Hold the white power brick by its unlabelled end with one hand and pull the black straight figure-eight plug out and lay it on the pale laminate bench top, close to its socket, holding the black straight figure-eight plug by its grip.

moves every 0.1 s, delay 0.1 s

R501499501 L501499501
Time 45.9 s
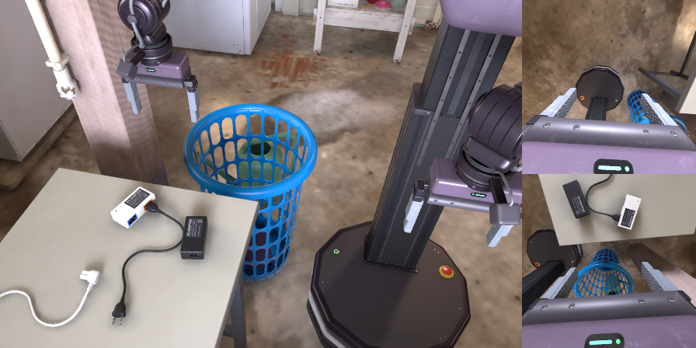C546 R454638416500600500402500522110e488510453 L572639344500600500402500522110e646615388

L501500501
L501501501
Re501502500 L502503501e499503499
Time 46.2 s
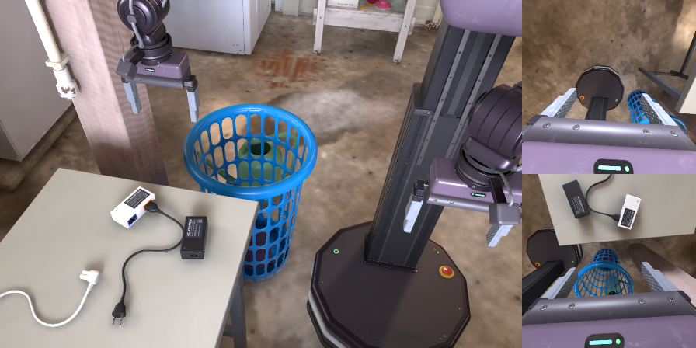C546 R454638416500600500402500522110e488510453 L572639344500600500402500522110e645615388

R502498501 L502505501e499506499
Re503504501 L501506501e498507499
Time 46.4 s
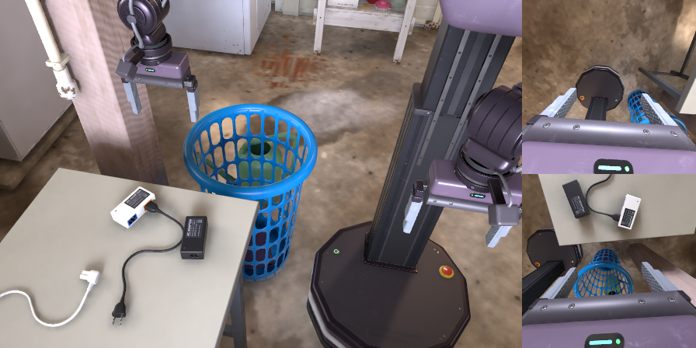C546 R454638416500600500402500522110e488510453 L572640344500600500402500522110e646615388

Re503504502 L501507501e498507499
Re503506502 L501508500e498509499
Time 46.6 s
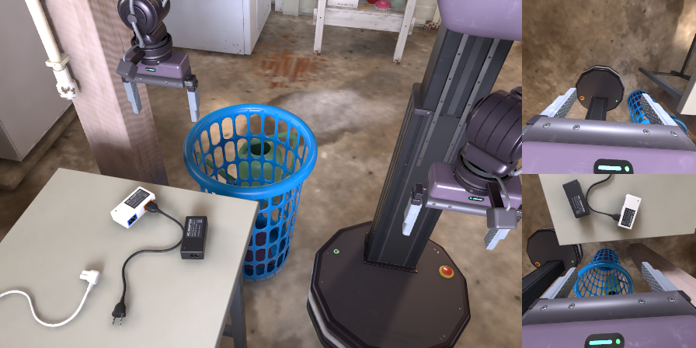C546 R455638416500600500402500522110e489511453 L572641344500600500402500522110e646617388

Re504506502 L501510500e498511499
Re505506502 L501512501e499512499
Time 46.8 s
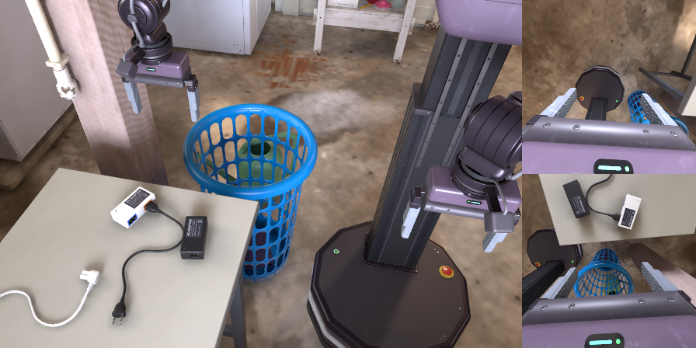C546 R455638416500600500402500522110e490512454 L572643344500600500402500522110e645619388

Re505507502 L501513501e499513499
Re506508502 L502514501e499515499
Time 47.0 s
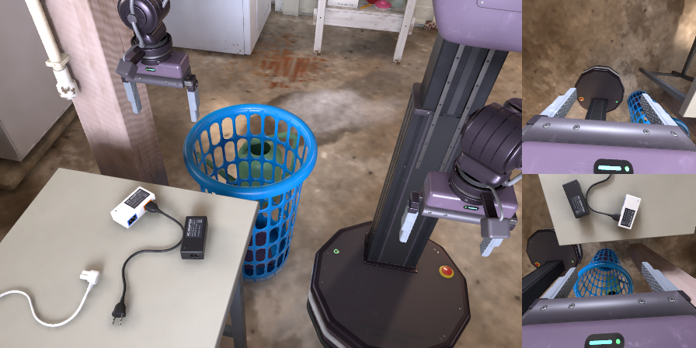C546 R455638416500600500402500522110e491513454 L572646344500600500402500522110e645622388

Re506509502 L502515501e498516499
Re507509502 L501517501e498517499
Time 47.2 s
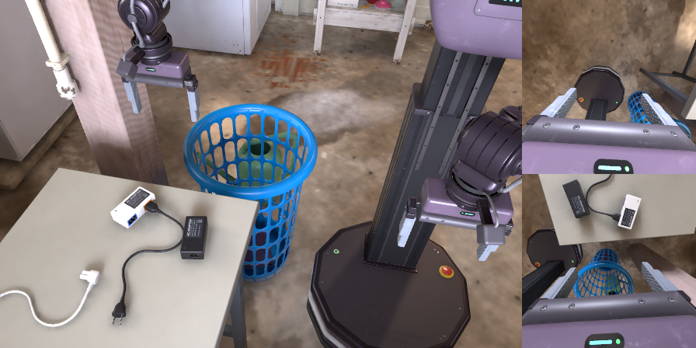C546 R455638416500600500402500522110e492514455 L572649344500600500402500522110e645625388

Re508510502 L501518501e498518499
Re508511503 L501518500e498519499
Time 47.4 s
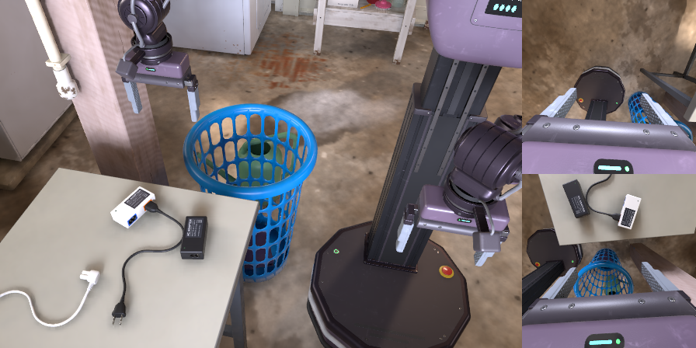C546 R455638416500600500402500522110e494516456 L573653344500600500402500522110e646629388

Re508511502 L501519500e499519499
Re508511502 L501520501e499519500
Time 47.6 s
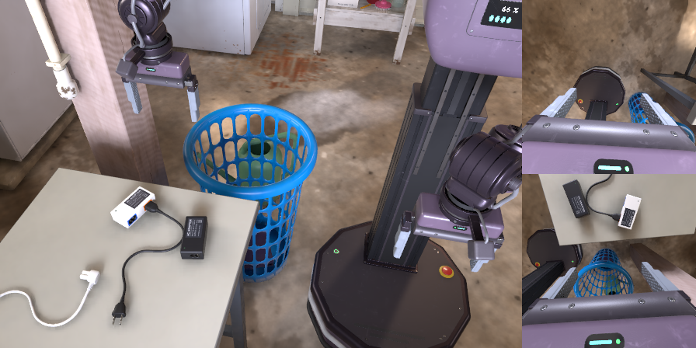C546 R455638416500600500402500522110e496518456 L573658344500600500402500522110e645633388

Re508511502 L501521501e499520500
Re508512501 L501521501e499520500
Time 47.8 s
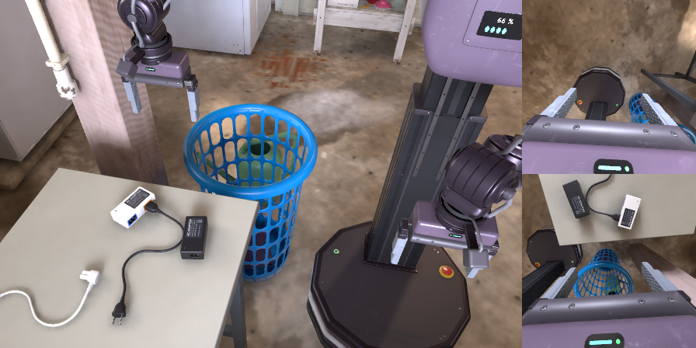C546 R454638416500600500402500522110e499520457 L572662344500600500402500522110e645638388

Re508512501 L501522501e500520500
Re508512501 L501522501e500520500
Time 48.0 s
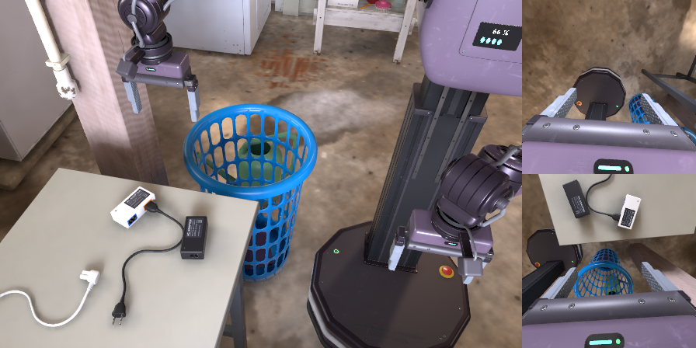C546 R455638416500600500402500522110e501523458 L572667344500600500402500522110e645642388

Re508512501 L502521501e499520500
Re508513500 L501520501e499520500
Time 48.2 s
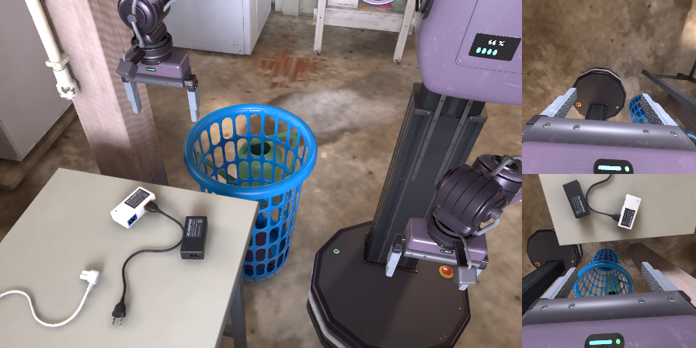C546 R455638416500600500402500522110e503525458 L572672344500600500402500522110e646647388

Re508513500 L501520501e499520499
Re508513500 L501519500e499520499
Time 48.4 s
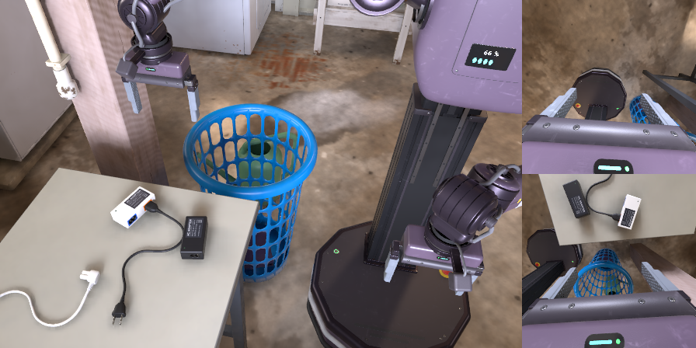C546 R455638416500600500402500522110e505528458 L572677344500600500402500522110e646651388

Re508513499 L501519500e499520499
Re508513499 L501519501e499520499
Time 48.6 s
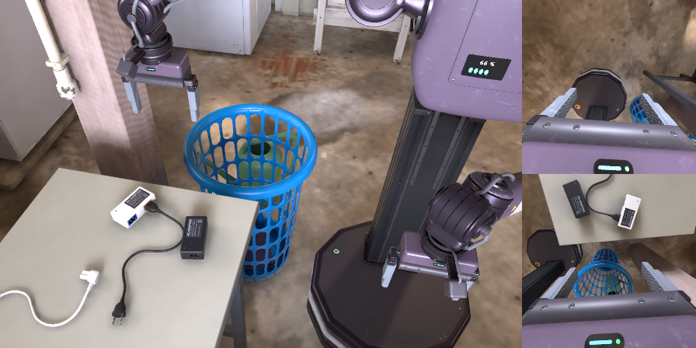C546 R455638416500600500402500522110e508531459 L573681344500600500402500522110e646656388

Re507515500 L501519501e499520499
Re505519503 L501519501e499520500
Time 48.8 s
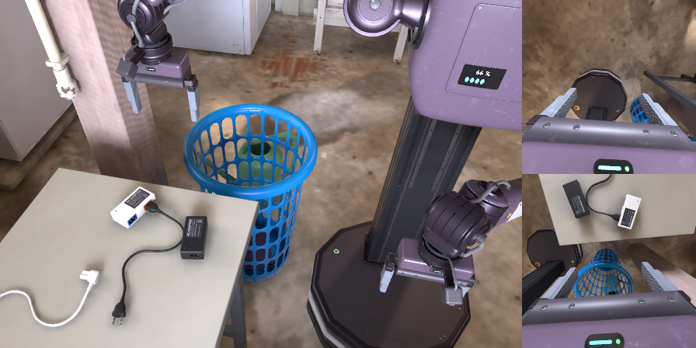C546 R455638416500600500402500522110e510533459 L572686344500600500402500522110e646660388

Re502522506 L501519501e499520500
Re501523506 L501519501e499520499
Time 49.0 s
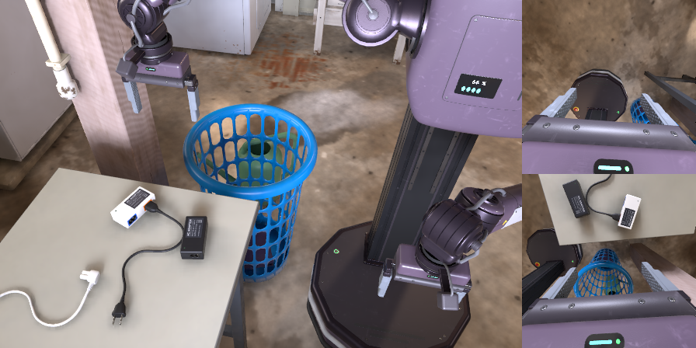C546 R455638416500600500402500522110e511537460 L573690344500600500402500522110e646665388

Re501523505 L501518500e499520499
Re501522503 L501516500e498520499
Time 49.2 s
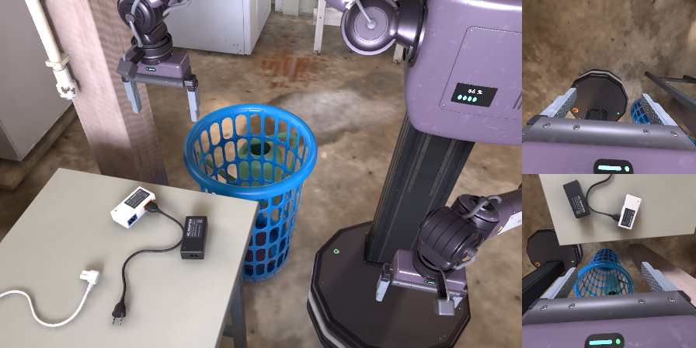C546 R455638416500600500402500522110e512542461 L572695344500600500402500522110e646669388

Re501521502 L501515500e498520498
Re500518501 L501514501e499517498
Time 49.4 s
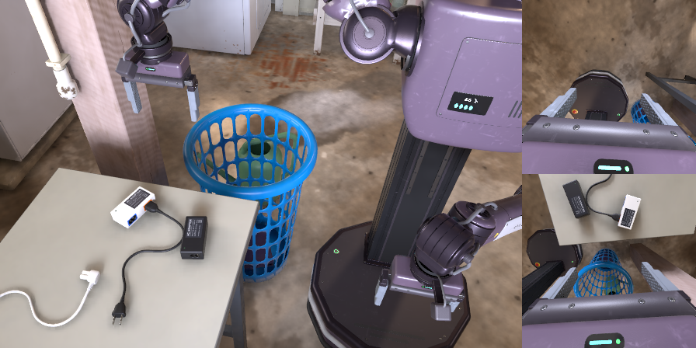C546 R455638416500600500402500522110e513547462 L573698344500600500402500522110e645674388

Re499515500 L501513501e499514499
R501500501e498513500 L501512500e499511500
